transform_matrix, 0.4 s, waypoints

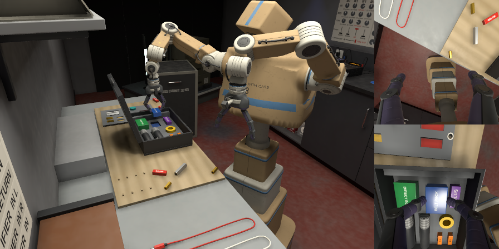R 250 -498 112, -1 0 -100, -86 50 1, 38, tips 0 -28 146, 0 26 146. L 406 59 228, 0 0 -100, 0 -100 0, 126, tips 0 75 146, 0 -74 147. Base. Camera 1200 458 686, -71 -55 -45, -61 79 -1
right matrix: -0.502 -0.864 -0.015 0.250 -0.865 0.503 -0.002 -0.498 0.009 0.012 -1.000 0.112; gripper: 0.038; thumb: 0.000 -0.028 0.146; index: 0.000 0.026 0.146
left matrix: 1.000 -0.001 -0.001 0.406 -0.001 -1.000 0.002 0.059 -0.001 -0.002 -1.000 0.228; gripper: 0.126; thumb: 0.000 0.075 0.146; index: 0.000 -0.074 0.147
base: 0.000 0.000 0.000

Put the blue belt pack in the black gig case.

right matrix: -0.502 -0.865 -0.003 0.267 -0.865 0.502 0.002 -0.489 0.000 0.004 -1.000 0.079; gripper: 0.024; thumb: 0.000 -0.012 0.141; index: 0.000 0.004 0.138
left matrix: 1.000 -0.001 -0.002 0.405 -0.001 -1.000 0.001 0.059 -0.002 -0.001 -1.000 0.228
